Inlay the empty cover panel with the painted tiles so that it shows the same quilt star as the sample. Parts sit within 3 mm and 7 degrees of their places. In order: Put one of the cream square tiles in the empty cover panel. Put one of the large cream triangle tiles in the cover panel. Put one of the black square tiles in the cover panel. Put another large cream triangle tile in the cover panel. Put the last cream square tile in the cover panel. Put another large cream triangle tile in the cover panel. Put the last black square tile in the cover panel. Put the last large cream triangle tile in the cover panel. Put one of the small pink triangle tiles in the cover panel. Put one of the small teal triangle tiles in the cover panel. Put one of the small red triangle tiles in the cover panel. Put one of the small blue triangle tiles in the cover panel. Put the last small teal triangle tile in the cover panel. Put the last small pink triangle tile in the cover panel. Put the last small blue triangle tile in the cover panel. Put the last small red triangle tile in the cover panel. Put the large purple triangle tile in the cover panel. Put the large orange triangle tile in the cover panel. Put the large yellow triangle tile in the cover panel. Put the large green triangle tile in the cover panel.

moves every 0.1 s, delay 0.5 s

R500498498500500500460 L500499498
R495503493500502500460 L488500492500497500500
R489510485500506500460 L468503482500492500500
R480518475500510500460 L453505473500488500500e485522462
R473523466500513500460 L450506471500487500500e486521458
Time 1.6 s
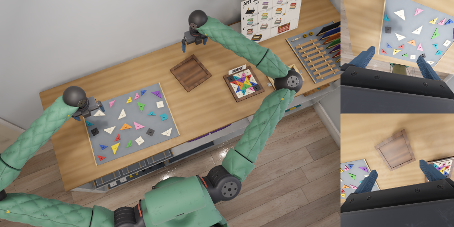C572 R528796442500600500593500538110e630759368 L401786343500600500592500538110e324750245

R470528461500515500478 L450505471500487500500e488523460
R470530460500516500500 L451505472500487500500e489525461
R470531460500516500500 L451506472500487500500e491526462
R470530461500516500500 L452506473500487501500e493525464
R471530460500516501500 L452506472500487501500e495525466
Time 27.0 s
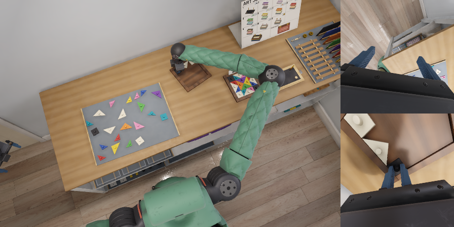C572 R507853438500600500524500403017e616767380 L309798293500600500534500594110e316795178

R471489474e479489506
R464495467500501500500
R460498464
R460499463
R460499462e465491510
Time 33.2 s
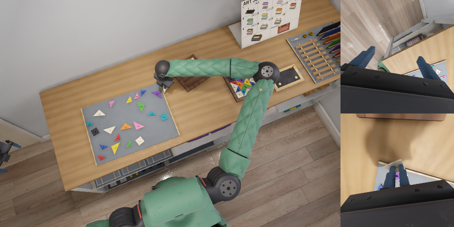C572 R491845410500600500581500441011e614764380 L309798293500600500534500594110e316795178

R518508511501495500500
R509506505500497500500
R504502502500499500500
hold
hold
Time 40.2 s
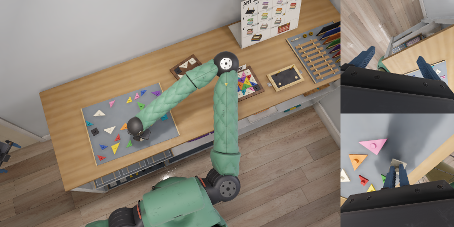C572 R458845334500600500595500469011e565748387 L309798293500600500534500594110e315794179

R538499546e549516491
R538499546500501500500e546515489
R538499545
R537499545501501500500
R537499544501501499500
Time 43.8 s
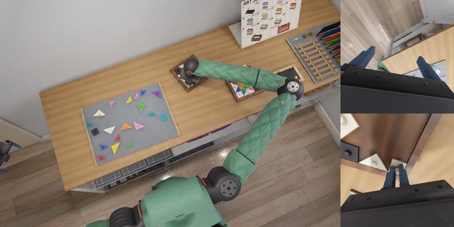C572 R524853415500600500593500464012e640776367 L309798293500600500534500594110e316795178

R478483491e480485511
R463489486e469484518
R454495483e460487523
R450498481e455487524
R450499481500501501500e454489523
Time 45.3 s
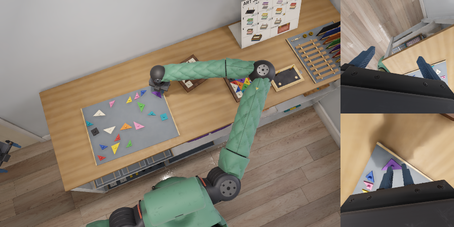C572 R478845398500600500593500463024e600761384 L309798293500600500534500594110e316795179

R451498481e446501504
R450499481e443502502
R451499482e444503500
R450498481e443504498
R450498481e443505496
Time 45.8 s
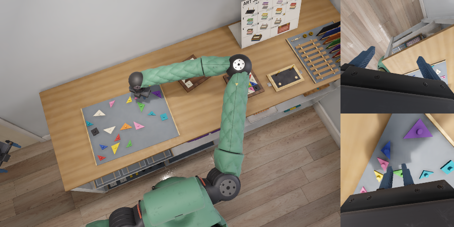C572 R449845388501600500593499462024e569757390 L309798293500600500534500594110e316794179

R449498481500501501500e443506494
R450499481e444507492
R452499481
R457498483
R462499486
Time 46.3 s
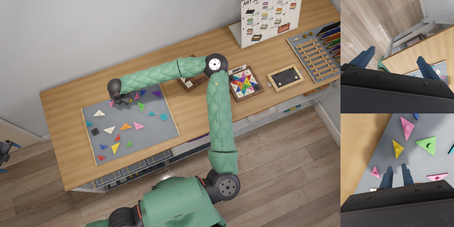C572 R425845380501600500593499462024e547757390 L309798293500600500534500594110e316795179

R473502490
R482505492
R492503496
R498500499
hold
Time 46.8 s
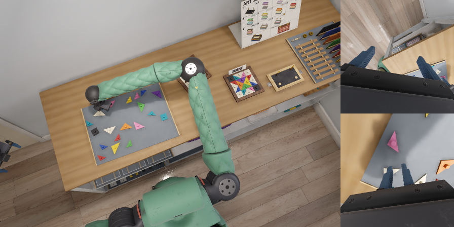C572 R397845370500600500592499461024e518759385 L309798293500600500534500594110e315794179

hold
hold
hold
R501508500
R502517500
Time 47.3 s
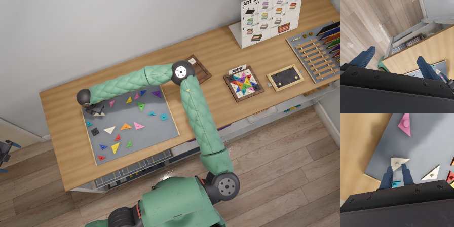C572 R390846368500600500592500461024e513761383 L309798293500600500534500594110e316794179

R502517500e490511500
R501508500e491505498
R501502499e492504498
Re494508500
hold
hold
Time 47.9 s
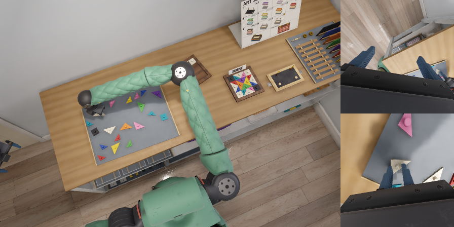C572 R390851368500600500592500461024e512763384 L309798293500600500534500594110e316794179

hold
R501499499500500500476
hold
hold
hold
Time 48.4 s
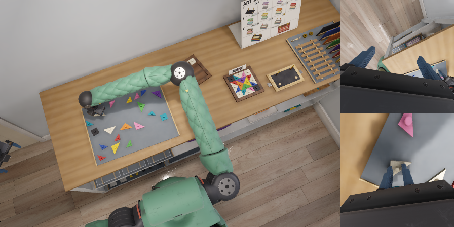C572 R390853368500600500592500461024e512763384 L309798293500600500534500594110e315794179

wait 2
R501493500
R501484500
R508478502
R519479506501499500500
R532485511500497500500
R544492516500495500500e536499511
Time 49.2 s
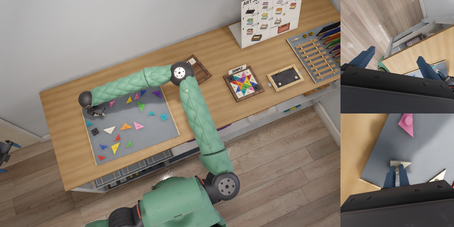C572 R390853368500600500592500461011e511763384 L309798293500600500534500594110e315794179

R551497519500495500500e543501512
R553498520500494500500e545502511
R553499519499494499500e545505510
R553499519500494499500e545504508
R552499518500495499500e545505506
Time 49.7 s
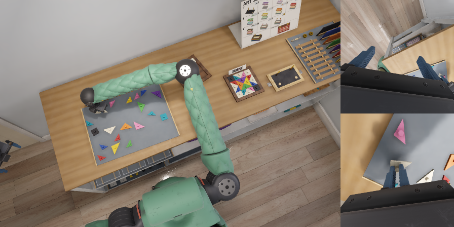C572 R397845370500600500593500463011e519759385 L309798293500600500534500594110e315794179

R553498519500495500500e547505504
R552499519500495500500e546508503
R552498519500494500500e546507501
R553499519500494499500e546507499
R553498520500495499500e546508497
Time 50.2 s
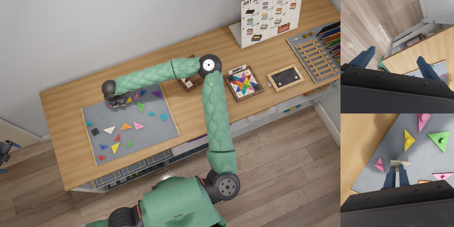C572 R426845381500600500597500474011e551758391 L309798293500600500534500594110e316794179

R553498520500495499500e546509495
R552498519500495500500e545509493
R553499519500494500500e545510492
R553499519500494500500e545510490
R553499519500494500500e542512489
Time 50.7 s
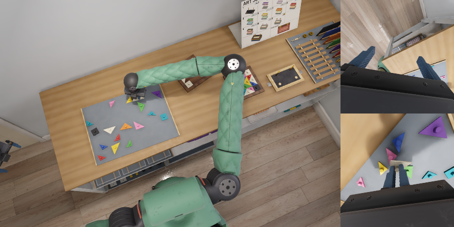C572 R453845391500600500599500484011e579761390 L309798293500600500534500594110e316795179

R552499519500495499500e542511487
R553499520500495499500e541512486
R552499519500495500500e540512484
R552499519500495500500e539513483
R552499519500494500500e535513483
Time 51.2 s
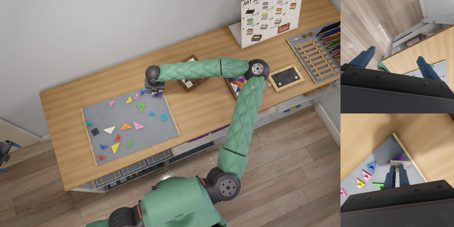C572 R480844401499600500600501494011e606765384 L309798293500600500534500594110e316795178

R553499519500494499500e535513482
R552499519500495499500e532514482
R550499518500495500500e529514482
R545499517500495500500e524511484
R536501513500496500500e518510488
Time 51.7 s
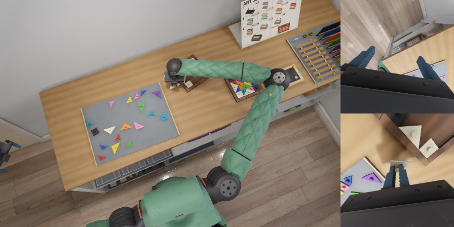C572 R504845410499600500600501502011e625770376 L309798293500600500534500594110e316795178

R526507509e511508493
R515508505501499499500
R507504502
R502500500500499500500
hold
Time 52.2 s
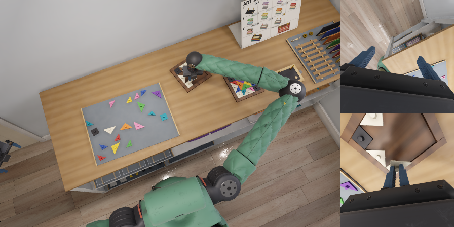C572 R531845421500600500599500513011e645778363 L309798293500600500534500594110e316795178

hold
hold
R501505499
R501511498
R502513498
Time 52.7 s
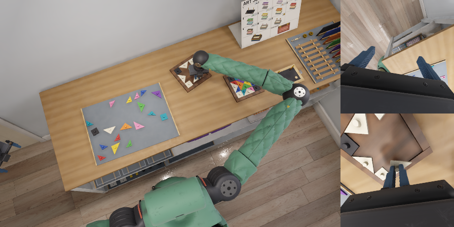C572 R537847423500600500599500515011e647779362 L309798293500600500534500594110e316795178

R502509499
R502505498
R501502496
hold
R501500498500500500510
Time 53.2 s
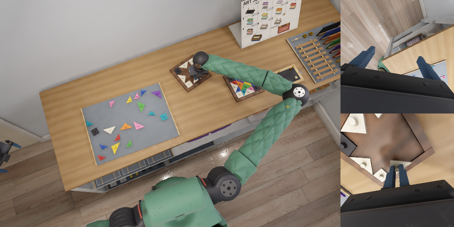C572 R537851422500600500599500515011e647780362 L309798293500600500534500594110e316795178

R501500499500500500506
hold
hold
R501497500
R501489500
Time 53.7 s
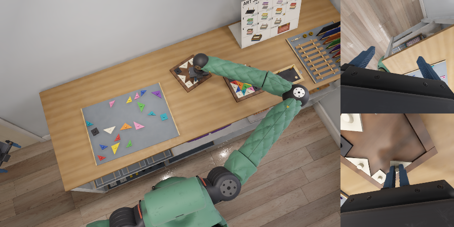C572 R537853421500600500599500515011e647781362 L309798293500600500534500594110e316795178

R500480498500500500507
R491478493
R478483487e485486510
R465490480
R456495476
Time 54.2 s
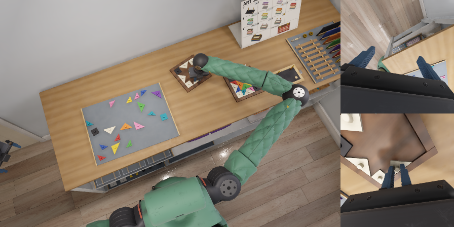C572 R537852421500600500599500515017e647781362 L309798293500600500534500594110e316795178

R451498472e464487524
R452499472e462485523
R453498473500501501500e459487523
R452499472e457489523
R452499472e456490522
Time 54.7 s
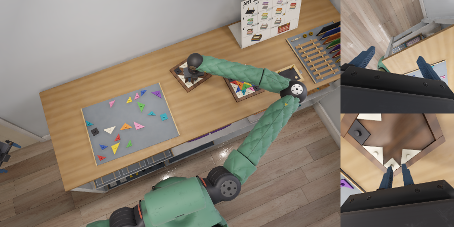C572 R523844414501600500599499515024e640775367 L309798293500600500534500594110e316795178

R452499472e453490521
R452499473e451490520
R452499473e449491519
R451499472e446492518
R452499472e446493515
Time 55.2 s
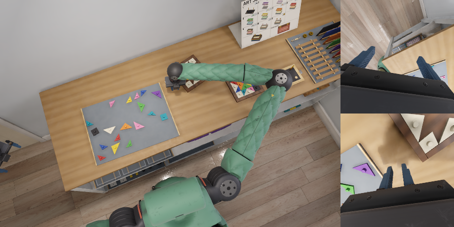C572 R500845401500600500599500514024e625769376 L309798293500600500534500594110e316795179

R452498472e445493513
R452498473e444494511
R451498472e442495510
R452499472500501501500e442496507
R452499472
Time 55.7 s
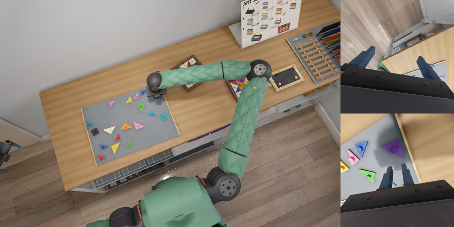C572 R472845386500600500599500514024e595762386 L309798293500600500534500594110e316795179

R452499473
R452499472e441501501
R451499472e439500498
R452498473e441500495
R451498472e440502493
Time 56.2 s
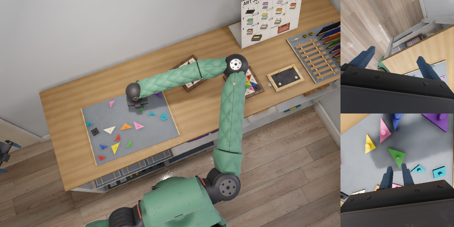C572 R448845374500600500599500513024e573758390 L309798293500600500534500594110e316794179

R452498472e441504491
R452499472e441505489
R453499473500501500500
R452498473
R457498475
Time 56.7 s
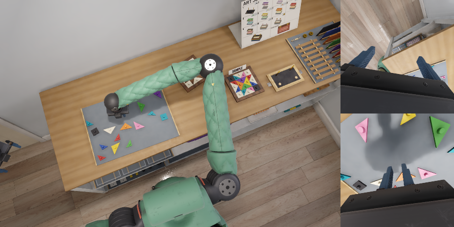C572 R420845358500600500599500513024e538757389 L309798293500600500534500594110e316795179

R463499478e456507485
R473502484
R482505489
R492504495
hold
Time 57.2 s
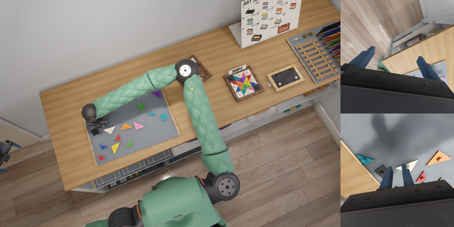C572 R397845346501600500599499512024e516757384 L309798293500600500534500594110e315794179

hold
hold
hold
hold
R501508500
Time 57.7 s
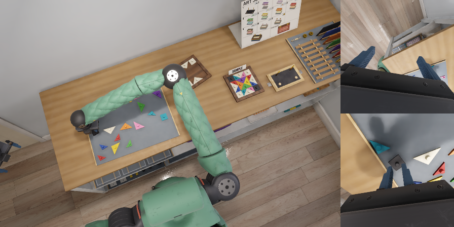C572 R386847340501600500599499512024e502759379 L309798293500600500534500594110e315794179

R501517500
R502516500
R501507500
R501502499
hold
hold
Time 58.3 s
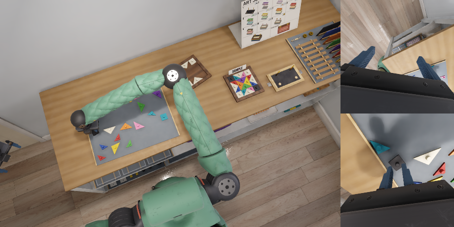C572 R386849340500600500599500512024e502762379 L309798293500600500534500594110e315794179

R501499500500500500476
hold
hold
hold
hold
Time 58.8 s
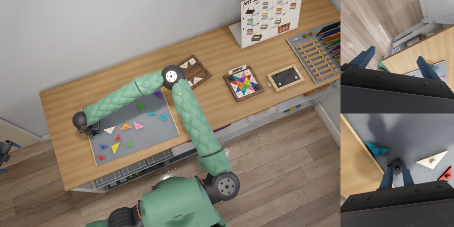C572 R386853340500600500599500512024e501763379 L309798293500600500534500594110e315794179

hold
R502497499
R502488499
R503480501
R512478506e509491501
R524483513
R537489520
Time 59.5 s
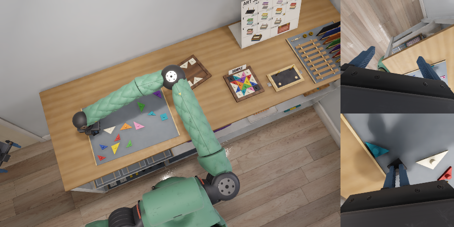C572 R386853340501600500599499512011e501763380 L309798293500600500534500594110e315794179

R546495526500499500500
R550498529e546501516
R550498528e545500513
R551498528e548501512
R551498528500499500500e549505511
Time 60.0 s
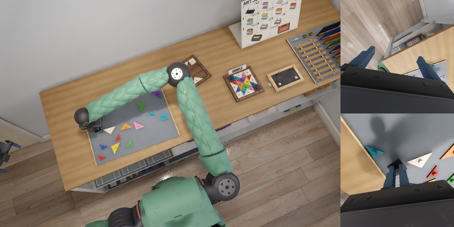C572 R395845345500600500599500512011e512758382 L309798293500600500534500594110e315794179

R550499529e548506509
R550499528e547506507
R551499528e549506505
R550498528500499500500e549507503
R551498529e549508501
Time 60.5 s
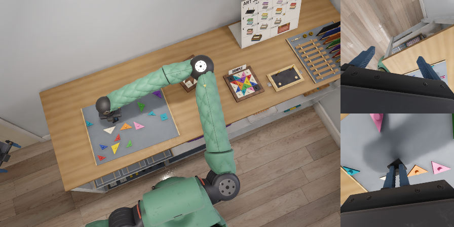C572 R418844358500600500599500513011e534757388 L309798293500600500534500594110e316794179

R550498528e548508499
R550499528e546509497
R551499528500499499500e547510495
R551499528e547509493
R549499528e544510492
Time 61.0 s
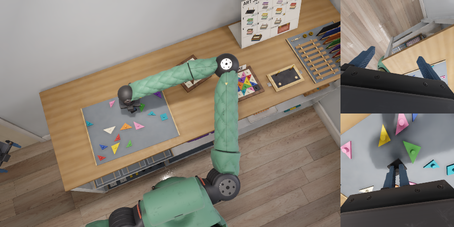C572 R446844375499600500599501515011e568759391 L309798293500600500534500594110e316794179

R550498528e545511490
R550499528500499500500e543512489
R550499528e540513488
R549498528e540511486
R550499528e537512485
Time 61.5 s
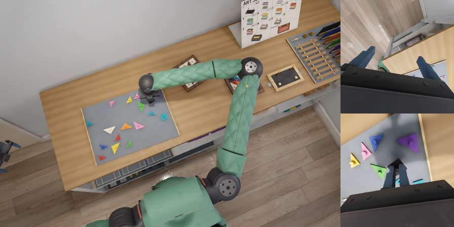C572 R472844389500600500599500516011e596763386 L309798293500600500534500594110e316795179

R551499529501499499500e537511484
R551499529e535513484
R550498528e532513484
R551499528500499500500e531513483
R550499528e527512484
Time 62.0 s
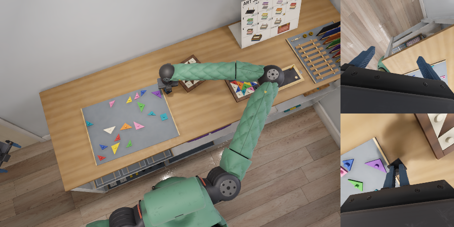C572 R494844402499600500599501517011e615767380 L309798293500600500534500594110e316795178

R551499529e525512484
R549499527e521512486
R545499525e518509487
R539500522
R530504516500499499500
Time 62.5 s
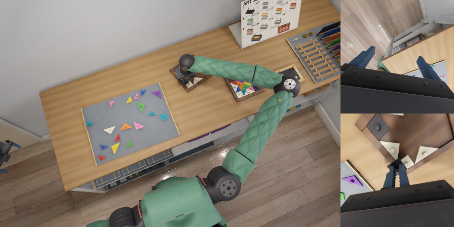C572 R523844419500600500598500519011e639775368 L309798293500600500534500594110e316795178

R520508510
R510507505
hold
hold
hold
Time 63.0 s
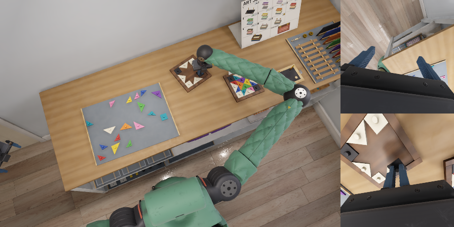C572 R544845431500600500598500519011e649780360 L309798293500600500534500594110e316795178

hold
R501505499
R501511499
R501512499
R501509499
R503505498
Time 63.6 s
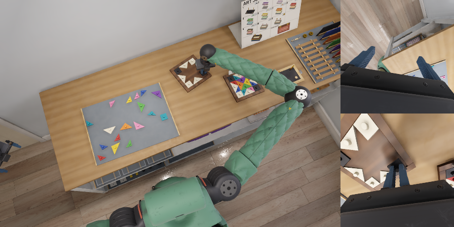C572 R547847432501600500598499520011e650781360 L309798293500600500534500594110e316795179

R505502497
R505500497
R503500499500499501510
R501500500500500501506
R501499500500500500500
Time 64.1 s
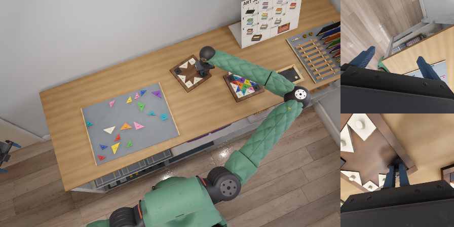C572 R547852432501600500598499520011e650783360 L309798294500600500534500594110e316795179

hold
R501497499
R501489499e497494502
R499481498500500500507e496491502
R490479493
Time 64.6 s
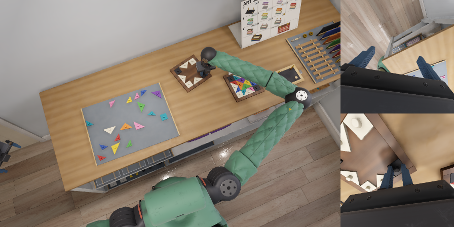C572 R548853431500600500598500520017e651784359 L309798293500600500534500594110e316795178

R480484486
R467489478
R459495473e478488517
R454498469e475487519
R456498470e472488520
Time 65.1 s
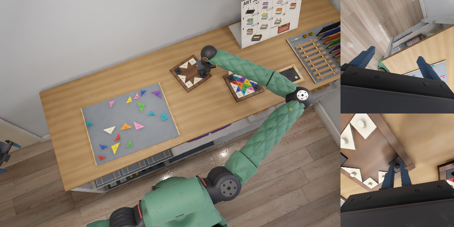C572 R546847430500600500598500520024e650781359 L309798293500600500534500594110e316795178

R455499470e470489521
R455499470e468489521
R455499470e465489521
R455499470e463489521
R454499469e460489521
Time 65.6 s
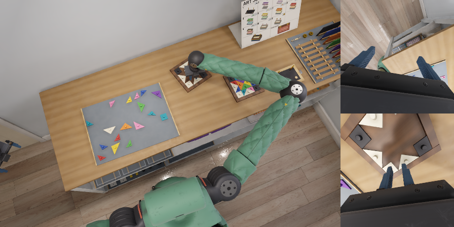C572 R526844417501600500598499520024e641776366 L309798293500600500534500594110e316795179

R454499469e458490521
R455499470e456491520
R456499471e455489518
R456499470e453490517
R455498470e451491516
